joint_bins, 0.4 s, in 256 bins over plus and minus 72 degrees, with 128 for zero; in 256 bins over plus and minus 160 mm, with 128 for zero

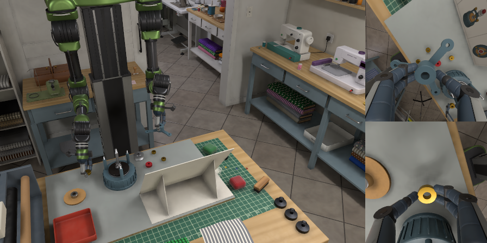R joints 8 -14 105 -11 -53 -162, 433 -290 895, -1 1 -100, -92 39 1, 29, tips 0 -23 145, 12 23 146, -12 24 146. L joints -12 0 125 14 -89 162, 464 110 1084, -3 2 -100, 82 -58 -3, 34, tips 0 26 145, 12 -25 147, -12 -25 147. Torso joints 780. Base. Camera 1696 -336 1971, -76 35 -55, 42 91 0

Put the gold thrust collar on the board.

128 128 126 128 130 129 30 128 128 128 128 128 128 128 128 128 128 128 128 128 128 128 38 128 128 128 128 128 128 128 128 128 128 128 128 128
